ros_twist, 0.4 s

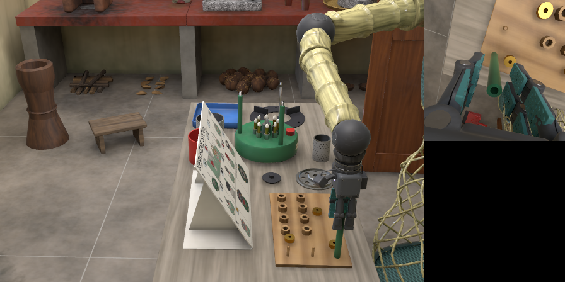R 645 394 138, 0 0 -100, -18 -98 0, 40. Camera 1159 1412 943, -16 -87 -47, -98 19 -2

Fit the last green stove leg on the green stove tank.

twist: {linear: {x: -0.001, y: 0.002, z: -0.002}, angular: {x: 0.00, y: 0.00, z: 0.00}}
gripper: {position: 0.000}
